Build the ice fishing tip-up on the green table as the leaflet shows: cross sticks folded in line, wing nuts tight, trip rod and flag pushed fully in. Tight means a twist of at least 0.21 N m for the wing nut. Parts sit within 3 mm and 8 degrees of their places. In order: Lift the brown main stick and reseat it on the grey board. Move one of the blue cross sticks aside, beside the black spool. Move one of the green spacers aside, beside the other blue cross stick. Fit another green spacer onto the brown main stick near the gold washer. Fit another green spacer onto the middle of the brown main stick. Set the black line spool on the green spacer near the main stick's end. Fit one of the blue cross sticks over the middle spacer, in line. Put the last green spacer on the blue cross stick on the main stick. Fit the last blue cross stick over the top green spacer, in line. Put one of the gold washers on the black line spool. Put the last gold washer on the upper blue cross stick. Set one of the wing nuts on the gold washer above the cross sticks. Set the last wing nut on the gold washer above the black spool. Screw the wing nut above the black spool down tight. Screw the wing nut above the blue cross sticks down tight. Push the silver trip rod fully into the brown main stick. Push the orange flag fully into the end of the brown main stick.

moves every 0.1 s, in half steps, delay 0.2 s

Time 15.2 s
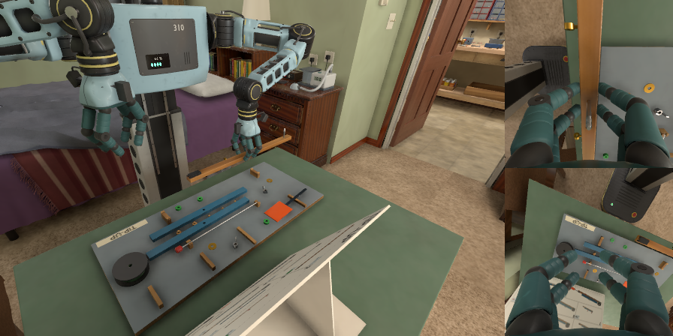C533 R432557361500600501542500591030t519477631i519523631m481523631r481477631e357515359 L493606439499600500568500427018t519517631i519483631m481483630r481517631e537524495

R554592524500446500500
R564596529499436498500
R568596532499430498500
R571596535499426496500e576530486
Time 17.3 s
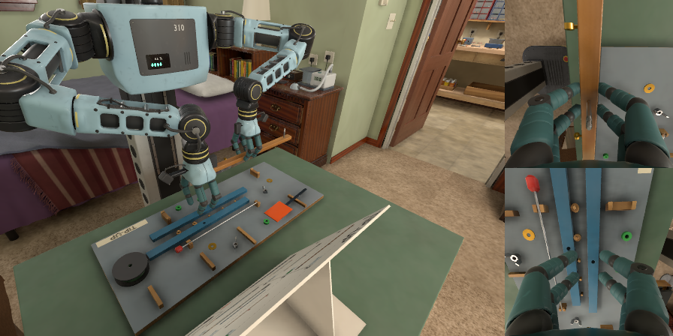C533 R465607375500600500433500574030t519477631i519523631m481523631r481477631e393534356 L493606439499600500568500427018t519517631i519483631m481483630r481517631e537524495

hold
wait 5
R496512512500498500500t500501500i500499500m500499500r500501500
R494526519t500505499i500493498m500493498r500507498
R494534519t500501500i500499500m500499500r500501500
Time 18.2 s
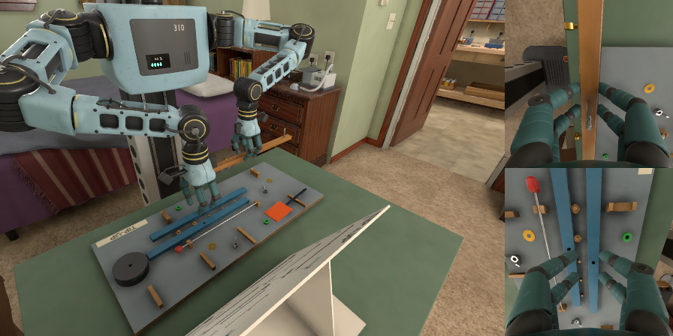C533 R465607375500600500433500574030t519477631i519523631m481523631r481477631e392534356 L493606439499600500568500427018t519517631i519483631m481483630r481517631e537524495

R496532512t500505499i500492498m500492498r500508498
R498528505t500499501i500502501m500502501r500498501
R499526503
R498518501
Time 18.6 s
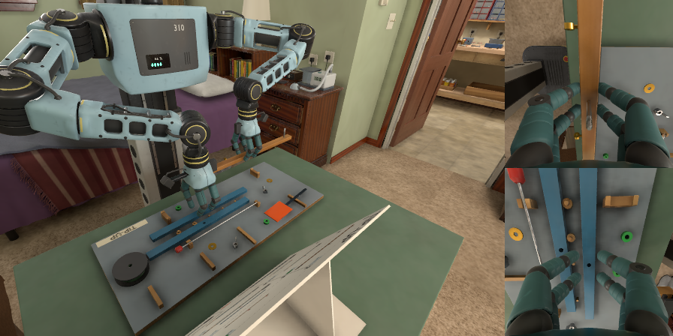C533 R464612377500600500433500574023t519480631i519519630m481519630r481481630e393536357 L493606439499600500568500427018t519517631i519483631m481483630r481517631e537524495

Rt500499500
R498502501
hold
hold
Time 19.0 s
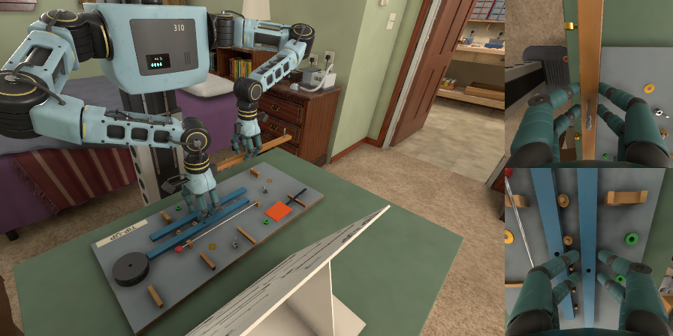C533 R464615377500600500433500574026t519479631i519521631m481521631r481479631e394538357 L493606439499600500568500427018t519517631i519483631m481483630r481517631e537524495

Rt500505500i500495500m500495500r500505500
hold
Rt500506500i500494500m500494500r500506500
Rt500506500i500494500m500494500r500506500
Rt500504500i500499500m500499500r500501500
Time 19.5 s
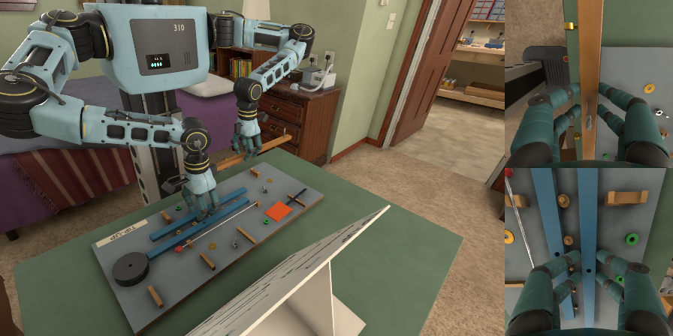C533 R464615377500600500433500574018t519483632i519517632m481517632r481483632e394538357 L493606439499600500568500427018t519517631i519483631m481483630r481517631e537524495

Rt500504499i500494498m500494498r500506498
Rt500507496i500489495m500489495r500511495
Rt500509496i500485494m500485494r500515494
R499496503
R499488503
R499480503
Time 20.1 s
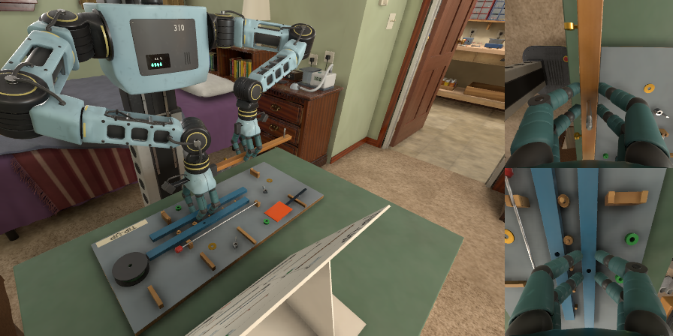C533 R464615377500600500433500574015t519484631i519516631m481516631r481484631e393538357 L493606439499600500568500427018t519517631i519483631m481483630r481517631e537524495

R498474501
R495470498
R489466493
R471464479498504501500e470474490
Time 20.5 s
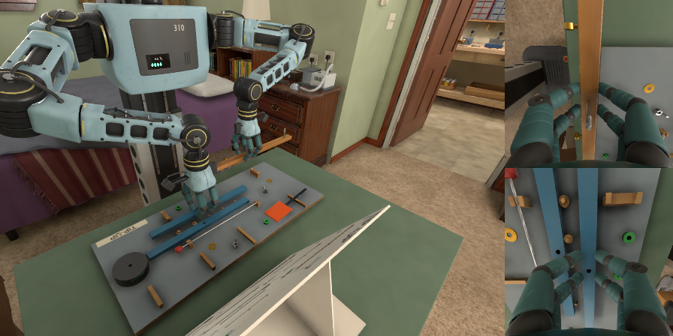C533 R464613377500600500433500574015t519484631i519516631m481516631r481484631e393537357 L493606439499600500568500427018t519517631i519483631m481483630r481517631e537524495

R442466460498506501500
R418472441500510500500
R404482432500512500500
R398490428500514500500
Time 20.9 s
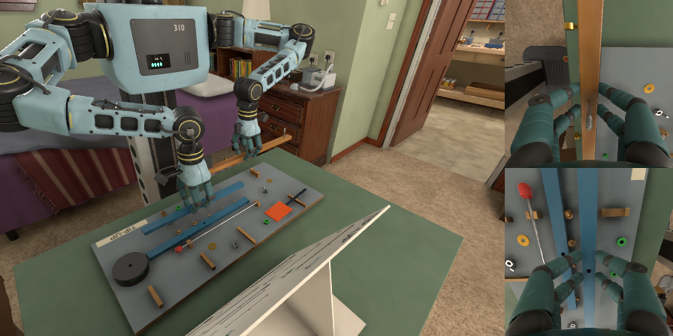C533 R460607374500600500434500575015t519484631i519516631m481516631r481484631e388533356 L493606439499600500568500427018t519517631i519483631m481483630r481517631e537524495

R395498426501514502500
R397506426501514502500
R400516429501514502500
R413526439
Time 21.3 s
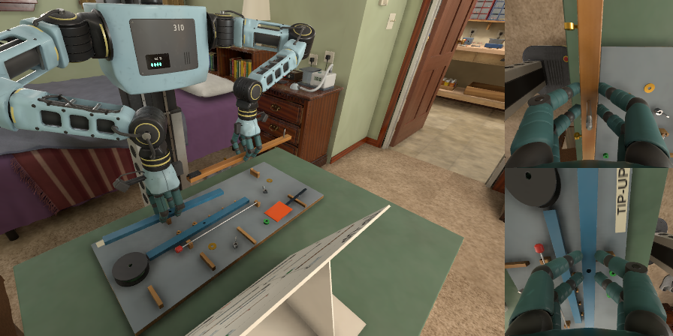C533 R444605362501600500439501579015t519484631i519516631m481516631r481484631e370529356 L493606439499600500568500427018t519517631i519483631m481483630r481517631e537524495

R437536458498508501500
R463540476
R483540489
R495530498
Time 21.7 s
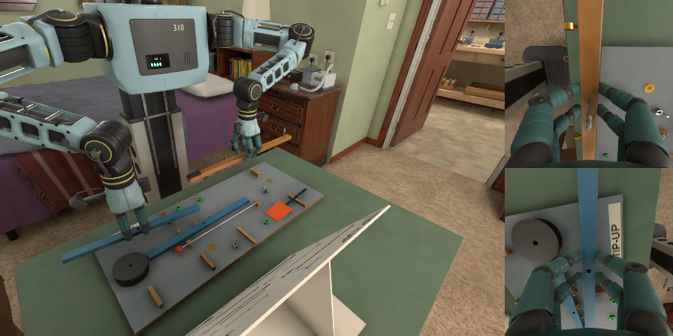C533 R429609352500600500445500583015t519484631i519516631m481516631r481484631e358528359 L493606439499600500568500427018t519517631i519483631m481483630r481517631e537524495

R498518501
hold
hold
hold
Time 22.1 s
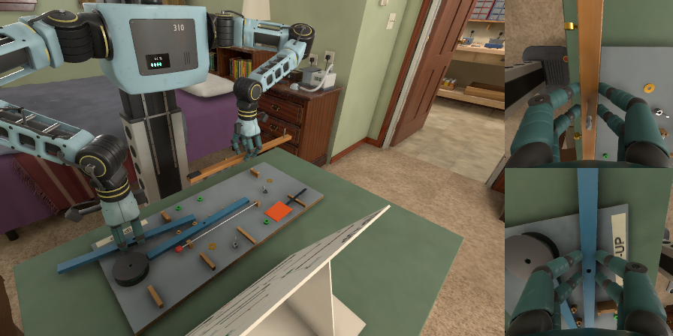C533 R427615350500600500445500584015t519484631i519516631m481516631r481484631e357529360 L493606439499600500568500427018t519517631i519483631m481483630r481517631e537524495

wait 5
R499498503t500506498i500489496m500489496r500511496
R499496503t500502500i500496499m500496499r500504499
Rt500499500i500501500m500501500r500499500
R499492503t500497500i500503500m500503500r500497500
R501478502t500495500i500505500m500505500r500495500
R501462502t500493500i500507500m500507500r500493500
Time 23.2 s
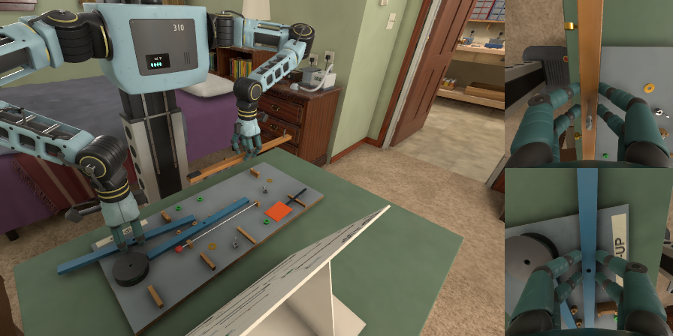C533 R427615350500600500445500584017t519483631i519516631m481516632r481483632e357529360 L493606439499600500568500427018t519517631i519483631m481483630r481517631e537524495

R501448502t500496500i500505500m500505500r500495500
R499446503
R499460503
hold
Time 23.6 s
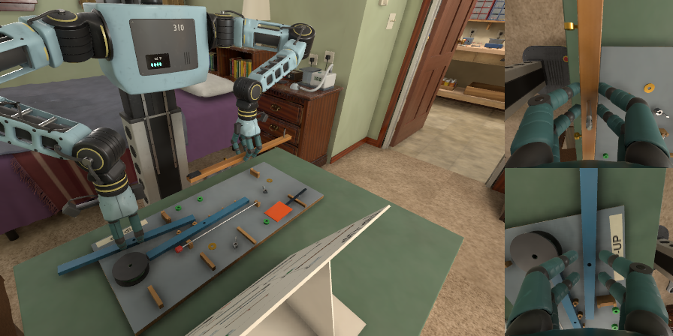C533 R427610350500600499445501584029t519477631i519523631m481523632r481477632e356528360 L493606439499600500568500427018t519517631i519483631m481483630r481517631e537524495

hold
hold
hold
Rt500498500i500502500m500502500r500498500
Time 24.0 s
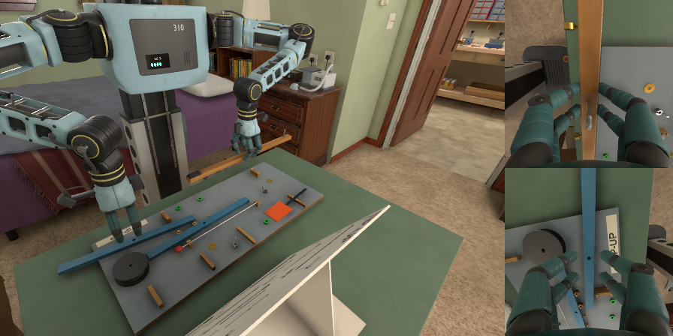C533 R427605350500600500445501584030t519477631i519523631m481523632r481476632e355526360 L493606439499600500568500427018t519517631i519483631m481483630r481517631e537524495

Rt500487503i500512503m500512503r500488503
Rt500475503i500527503m500527503r500473503
Rt500467500i500536500m500536500r500464500
Rt500470497i500532497m500532497r500468497
Rt500480497
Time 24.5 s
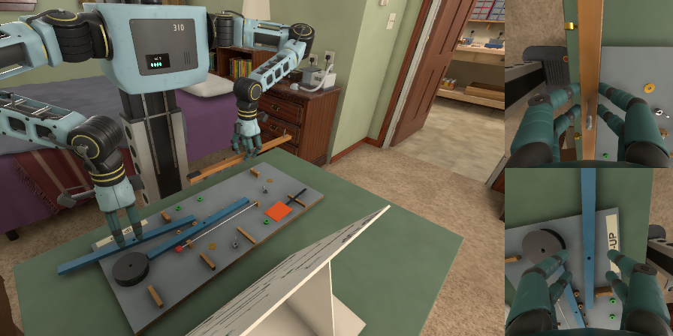C533 R427605350500600500445500584064t519459634i519540635m481540635r481460635e355527360 L493606439499600500568500427018t519517631i519483631m481483630r481517631e537524495

hold
Rt500497499
hold
R504496509500510500500t500512500i500489500m500489500r500511500e503492497
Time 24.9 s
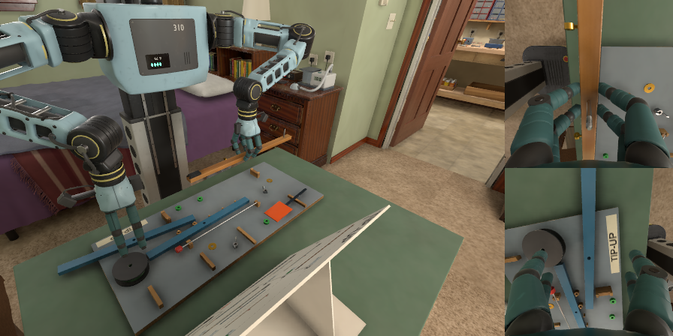C533 R427605350500600500445500584112t519434631i519565631m481565631r481435631e355527360 L493606439499600500568500427018t519517631i519483631m481483630r481517631e537524495

R510490522500528500500
R519486540500556500500t500511500i500489500m500489500r500511500
R530490561500584500500t500510499i500490499m500490499r500510499
R537498576500606500500t500511498i500490499m500490499r500510499
R543506584500618500500t500511493i500489495m500490496r500510496
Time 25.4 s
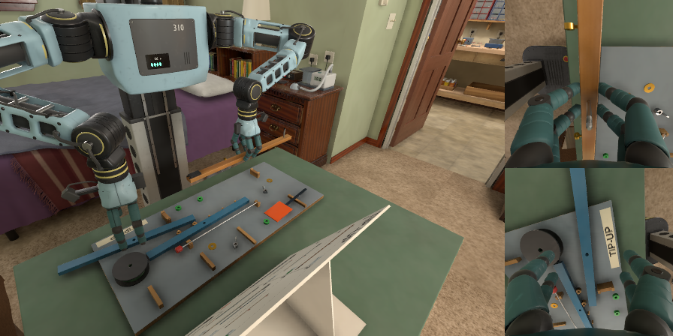C533 R429604353500600500457500590093t519446631i519555632m481555632r481445632e356526360 L493606439500600500568500427018t519517631i519483631m481483630r481517631e537524495

R541512587502622499500t500515485i500488488m500489488r500511488
R542516589501624497500t500516483i500483482m500483482r500517482
R542520589501624497500t500513486i500486484m500485484r500515484e558528491
R542524589502624499500t500509491i500489488m500488488r500512488e564534493 Lt500489497i500520491m500518493r500480492
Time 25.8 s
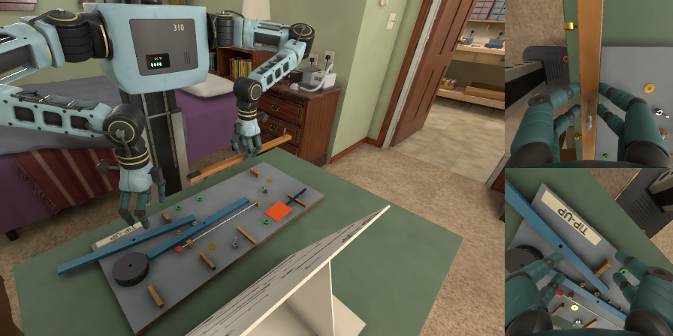C533 R435605365500600499519501598065t519461624i519542627m481543628r481457628e362529358 L493606439500600500568500427018t519517631i519483631m481483630r481517631e537524495

R538528578500612500500t500508496i500491493m500491493r500509493
R531530565500592500500t500503498i500491496m500492496r500508496
R521526545500562500500t500505499i500497498m500498498r500502498
R510516526501534497500t500503500i500496499m500497499r500503499
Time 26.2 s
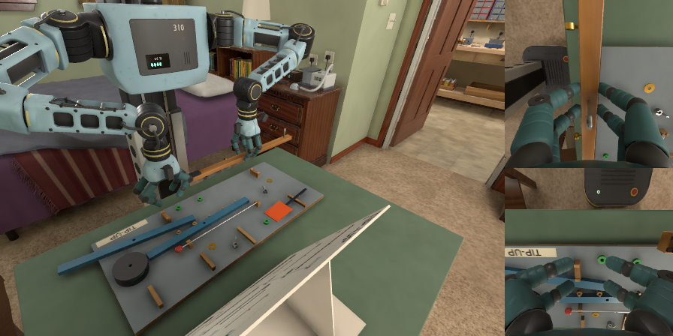C533 R442608380500600499578501563034t519476610i519526611m481526611r481474611e372535357 L493606439500600500568500427018t519518631i519483631m481483630r481517631e537524495

R504506509501514497500t500502499i500498498m500497498r500503498
Rt500504498i500492497m500491496r500509496
R498500501t500502499i500498499m500498499r500502499
Rt500504499i500495498m500495498r500505498
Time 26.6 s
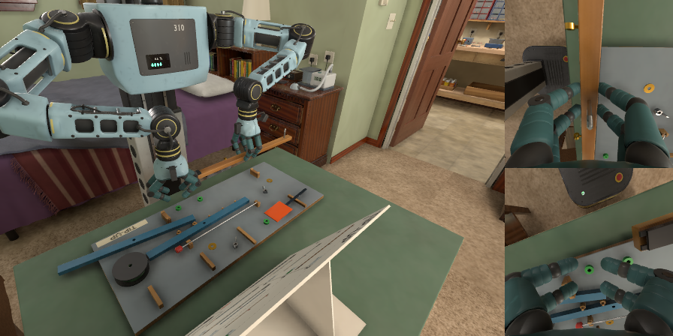C533 R445612385500600500592500539025t519480609i519521609m481522609r481478609e376539357 L493606439499600500568500427018t519518631i519483631m481483630r481517631e537524495

Rt500498502i500502502m500502502r500498502
hold
Rt500497501
hold
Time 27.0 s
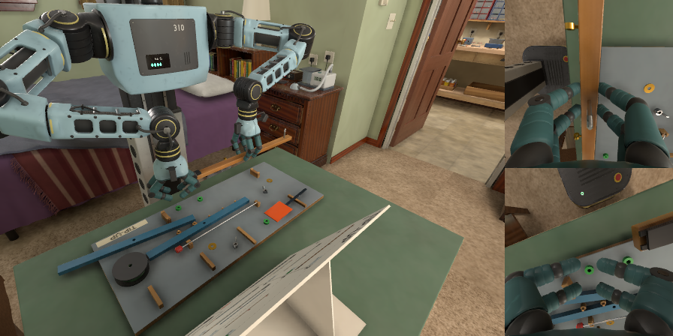C533 R445612385500600500592500539019t519482609i519517608m481517608r481483608e376539357 L493606439499600500568500427018t519518631i519483631m481483630r481517631e537524495

hold
R499514503
R500528504
R500534504
R499530503
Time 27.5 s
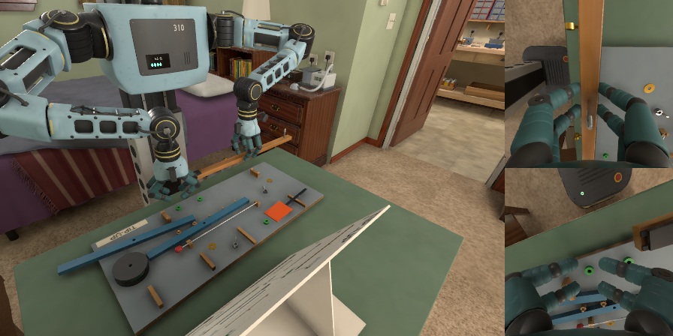C533 R445613385500600500592500539023t519480609i519519609m481519609r481481609e376539357 L493606439499600500568500427018t519518631i519483631m481483630r481517631e537524495

R499526503
R498524501
R498516501
hold
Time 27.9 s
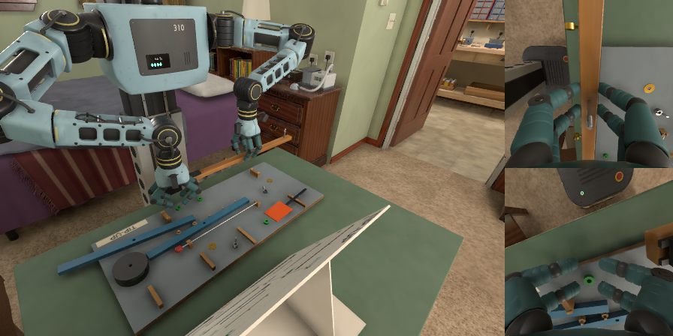C533 R445618386500600500592500539023t519480609i519519609m481519609r481481609e377541358 L493606439499600500568500427018t519518631i519483631m481483630r481517631e537524495

hold
hold
Rt500505500i500495500m500495500r500505500
hold
Rt500505500i500495500m500495500r500505500
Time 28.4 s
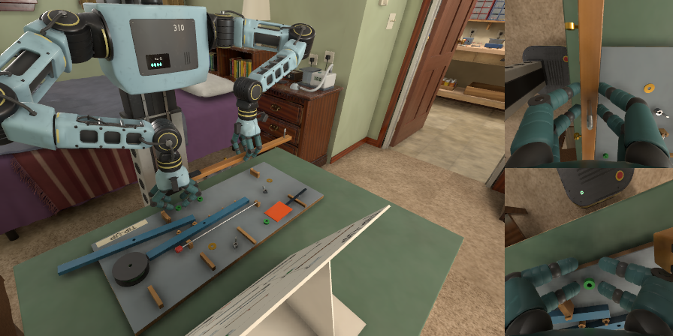C533 R445620385500600500592500539022t519480609i519519609m481519609r481481609e377542358 L493606439499600500568500427018t519518631i519483631m481483630r481517631e537524495

Rt500505500i500495500m500495500r500505500
Rt500505500i500495500m500495500r500505500
Rt500505500i500495500m500495500r500505500
Rt500505500i500495500m500497500r500503500
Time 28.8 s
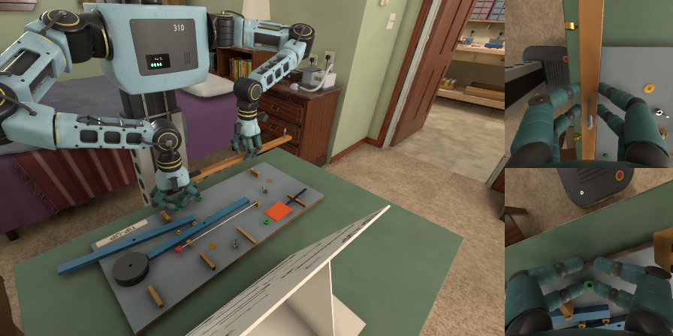C533 R445620385500600500592500539010t519487609i519513609m481513609r481487609e377542358 L493606439499600500568500427018t519518631i519483631m481483630r481517631e537524495

Rt500505500i500495500m500501500r500499500
Rt500505500i500495500
Rt500501499i500498498m500497498r500503498
Rt500501499i500498498m500495499r500505499
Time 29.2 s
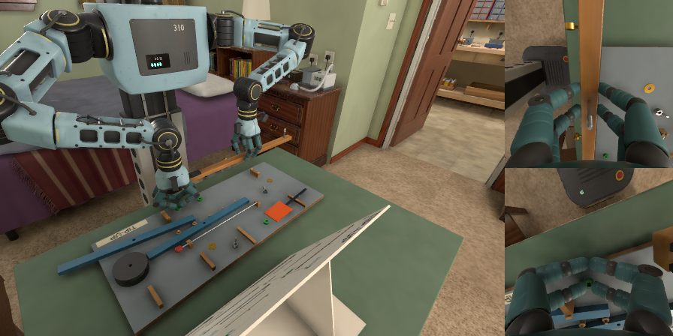C533 R445620385500600500592500539000t519493609i519507609m481511609r481489609e377542358 L493606439499600500568500427018t519518631i519483631m481483630r481517631e537524495

Rm500495499r500505499
R499496503t500501499
R499492503
R501482502
R507468502500494500500
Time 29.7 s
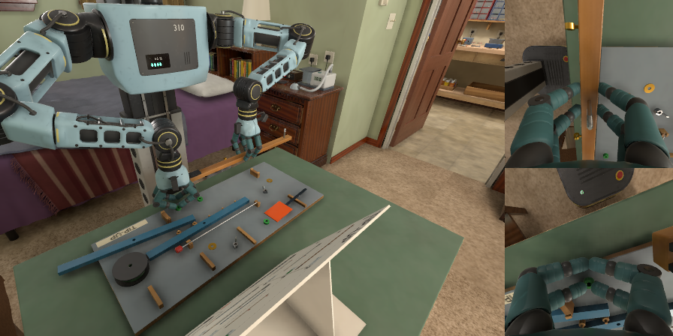C533 R445620385500600500592500539000t519494609i519507609m481510610r481489610e377542358 L493606439499600500568500427018t519518631i519483631m481483630r481517631e537524495

R516456503500488500500
R534454506500472500500
R553458510500460500500
R566470511500448500500
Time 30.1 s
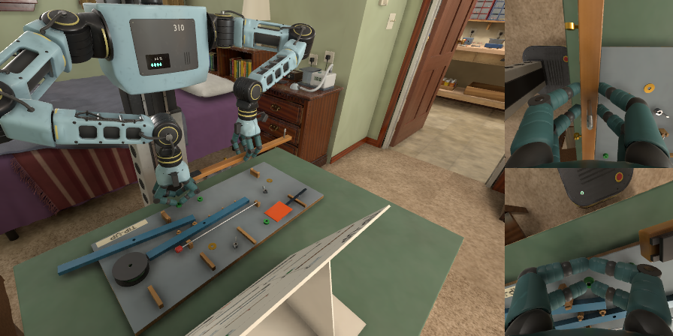C533 R446616386500600500591500542000t519494609i519507609m481510610r481490610e378541358 L493606439499600500568500427018t519518631i519483631m481483630r481517631e537524495

R575482512500442500500
R577496511500440500500e582496507 Lt500488495
R575508512500440500500
R569524512499446498500
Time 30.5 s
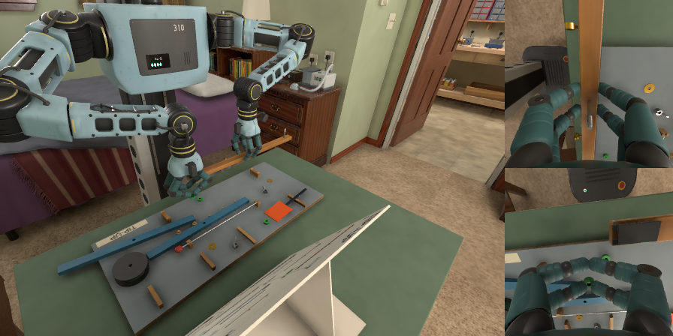C533 R456610387500600500577500564000t519494609i519507609m481510610r481490610e387540357 L493606439500600500568500427018t519518631i519483631m481483630r481517631e537524495

R558538512499452498500
R540546509499468498500
R521546505499482498500
R507532502
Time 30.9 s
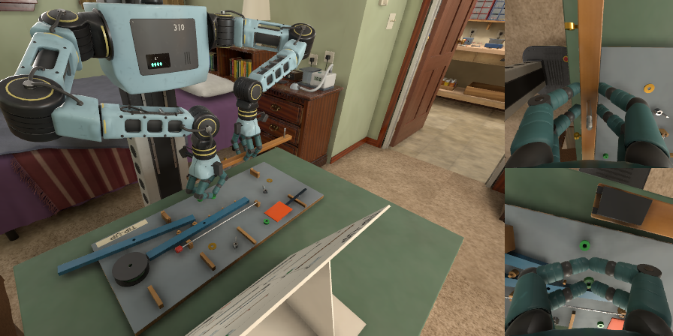C533 R468613389499600500553500585000t519494609i519507609m481510610r481490610e400540360 L493606439499600500568500427018t519517631i519483631m481483631r481517631e537523495

hold
hold
hold
hold
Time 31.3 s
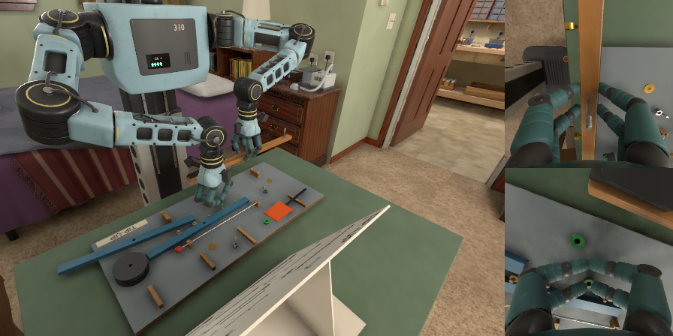C533 R471619389500600500546500589000t519494609i519507609m481510610r481490610e403543362 L493606439499600500568500427018t519517631i519483631m481483631r481517631e537523495

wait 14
R498498501t500497500i500502499m500500498r500500498
R498496501t500491501i500509501m500505499r500495499
R498494501t500489500i500512500m500509499r500491499
R498486501t500490500
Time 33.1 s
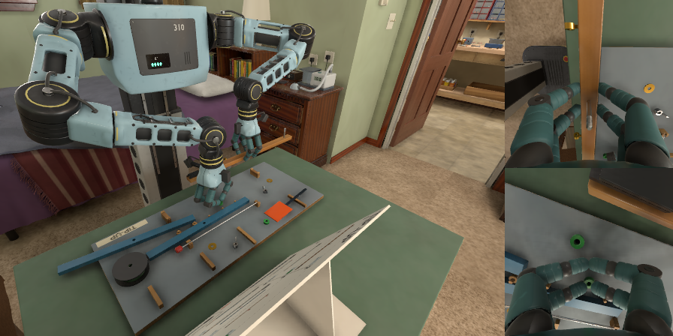C533 R471619389500600500546500589000t519492609i519508608m481510610r481489609e403543362 L493606439499600500568500427018t519517631i519483631m481483631r481517631e537523495

R496476501i500506500
R485466501i500503500
R471462498
R463468497500498500500
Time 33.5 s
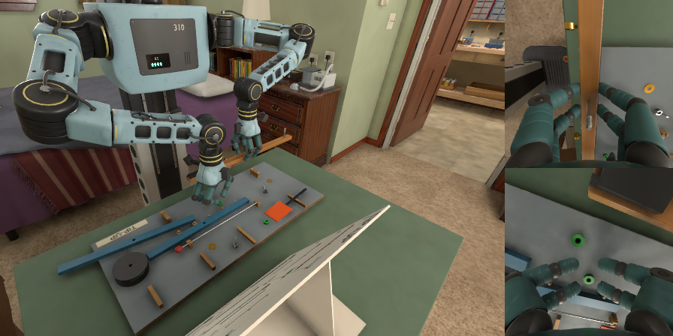C533 R471617389500600500546500589022t519481609i519518609m481519609r481481609e402542361 L493606439499600500568500427018t519517631i519483631m481483631r481517631e537523495

R463480497
R472492500
hold
hold
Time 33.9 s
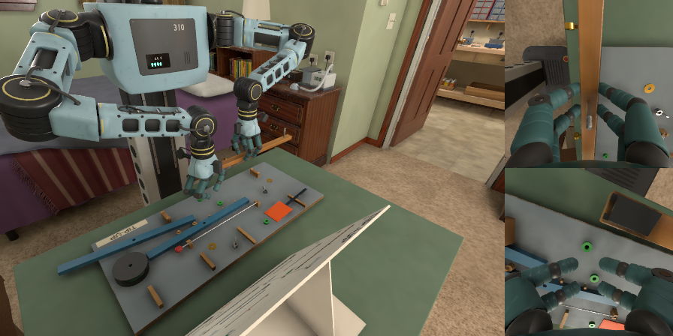C533 R466612389501600500545500589023t519480609i519519609m481519609r481481609e398540359 L493606439499600500568500427018t519517631i519483631m481483631r481517631e537523495

hold
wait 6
R498514501
R498528501
R498534501
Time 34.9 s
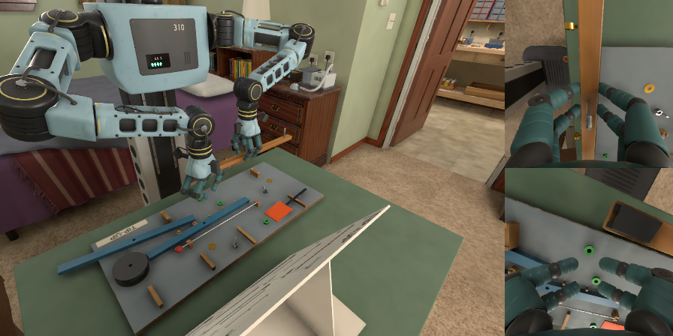C533 R465612389500600500545500589023t519480609i519519609m481519609r481481609e396540359 L493606439499600500568500427018t519517631i519483631m481483631r481517631e537523495

R499532503
R499526503
R499524503
R498516501
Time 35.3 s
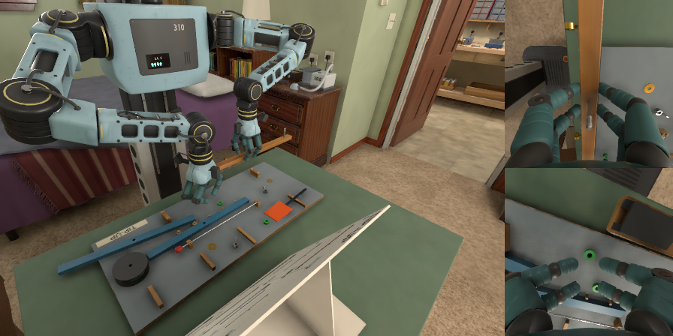C533 R465617389500600500545500589023t519480609i519519609m481519609r481481609e397542360 L493606439499600500568500427018t519517631i519483631m481483631r481517631e537523495

hold
hold
hold
Rt500505500i500495500m500495500r500505500
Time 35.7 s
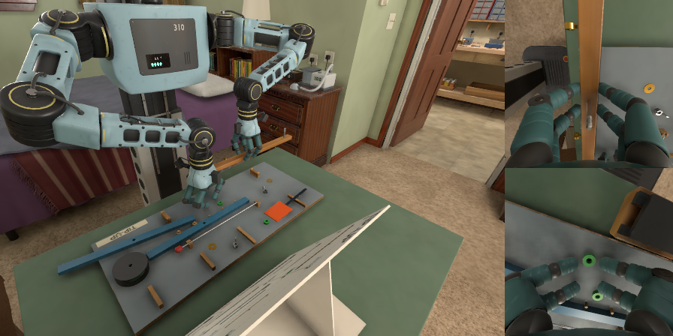C533 R465620389500600500545500589023t519480609i519519609m481519609r481481609e397543360 L493606439499600500568500427018t519517631i519483631m481483631r481517631e537523495

hold
Rt500505500i500495500m500495500r500505500
Rt500505500i500495500m500495500r500505500
Rt500505500i500495500m500495500r500505500
Rt500505500i500495500m500495500r500505500
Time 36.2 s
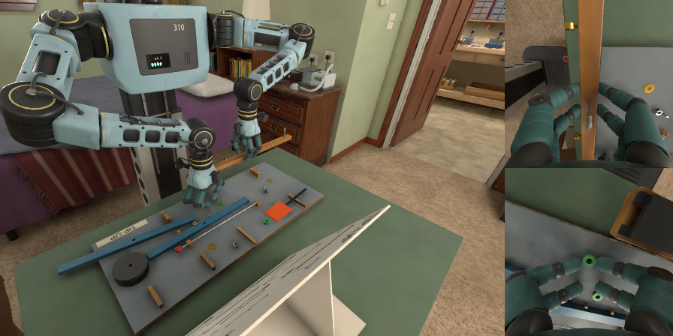C533 R465620389500600500545500589014t519485609i519515609m481515609r481485609e397543360 L493606439499600500568500427018t519517631i519483631m481483631r481517631e537523495

Rt500499500i500500501m500495500r500505500
Rt500499500i500501500m500495500r500505500
Rm500495500r500505500
Rt500501500i500498499m500499499r500500499
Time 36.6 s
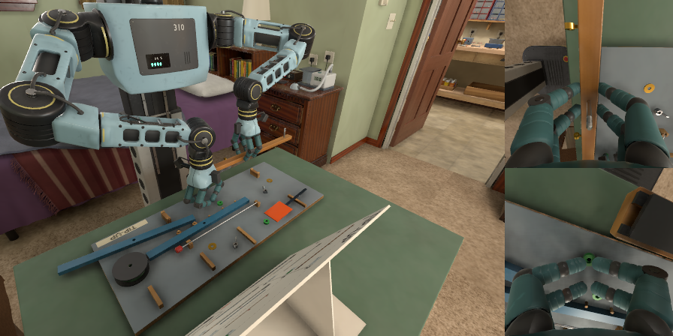C533 R465620389500600500545500589006t519489609i519511609m481509609r481491609e397543360 L493606439499600500568500427018t519517631i519483631m481483631r481517631e537523495

Rt500503498i500495497m500498497r500502497
hold
Rt500503499r500503498
R498498501i500496498
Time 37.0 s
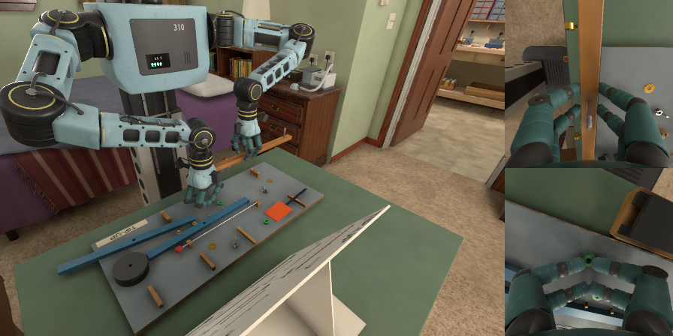C533 R465620389500600500545500589005t519489608i519511608m481506608r481493608e397543360 L493606439499600500568500427018t519517631i519483631m481483631r481517631e537523495

R498496501m500498499
R498490501
R498482501e502486495
R498476501
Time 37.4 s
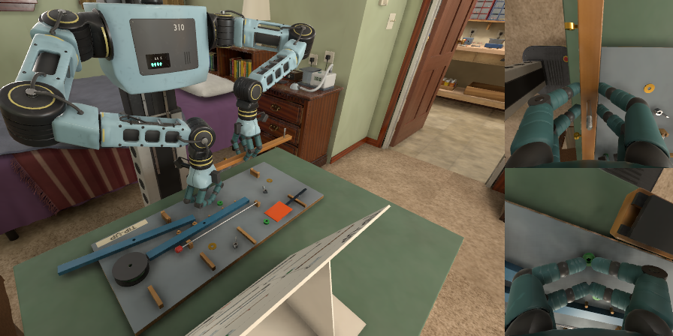C533 R465620389500600500545500589005t519490609i519511609m481506608r481494608e397543360 L493606439499600500568500427018t519517631i519483631m481483631r481517631e537523495

R497472497
R485462482
R469454463
R446446437
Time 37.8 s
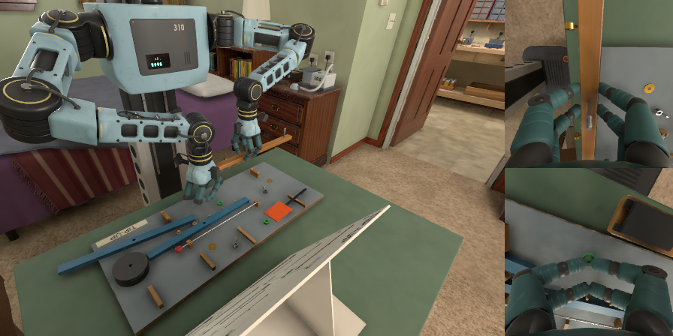C533 R464616388500600500545500589005t519489609i519511609m481506608r481494608e397541359 L493606439499600500568500427018t519517631i519483631m481483631r481517631e537524495

R432444417
R422442408
R418444403
R420442402
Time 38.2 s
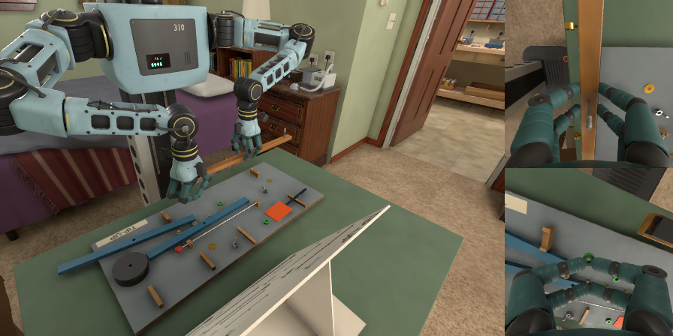C533 R456607378501600500545500589005t519489609i519510608m481506608r481494608e387536356 L493606439499600500568500427018t519517631i519483631m481483631r481517631e537523495

R422442406499502503500
R435444420
R449450440
R469466465
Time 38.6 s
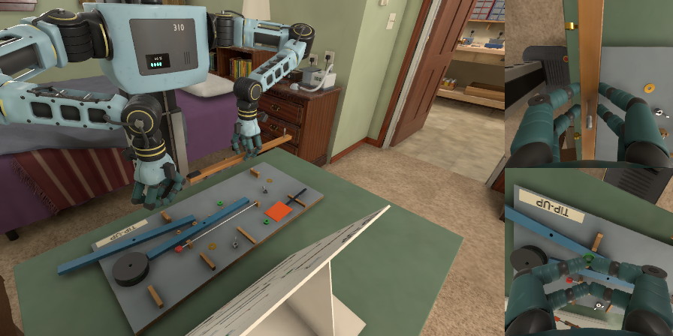C533 R443598362501600500546500589005t519489609i519510608m481506608r481494608e369529356 L493606439499600500568500427018t519517631i519483631m481483631r481517631e537524495

hold
hold
hold
hold
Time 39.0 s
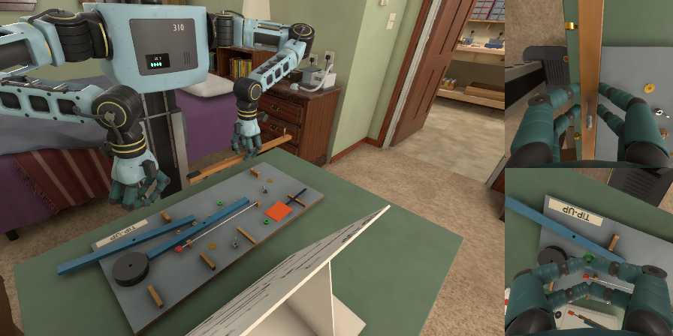C533 R438593356500600500546500589005t519489609i519510608m481506608r481494608e362526357 L493606439499600500568500427018t519517631i519483631m481483631r481517631e537524495

R498498501
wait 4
L492490484
L481482462
L470482437
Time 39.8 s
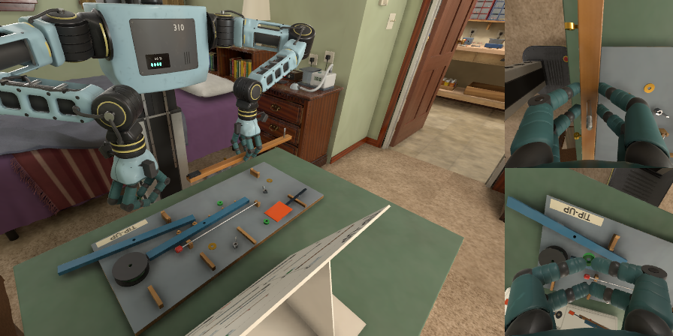C533 R438592355500600500546500589005t519490609i519510608m481506608r481494608e362525357 L493606439499600500568500427018t519517631i519483631m481483631r481517631e537523495

L461486419
L455492410
L454496406
L454502406
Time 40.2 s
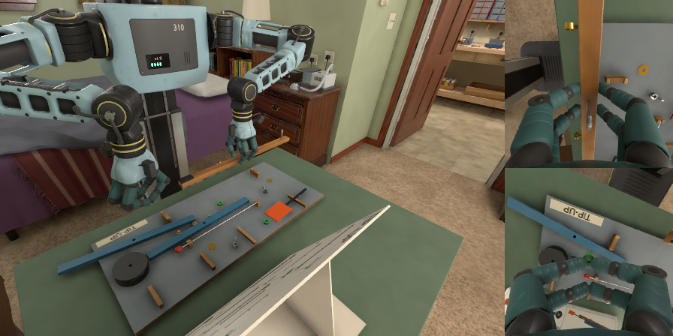C533 R438593355500600500546500589005t519490609i519510608m481506608r481494608e362525357 L489604429500600501568501427018t519517631i519483631m481483631r481517631e536524486

L454506406e453510409
L455512408
L456516412497500499500
L465524430
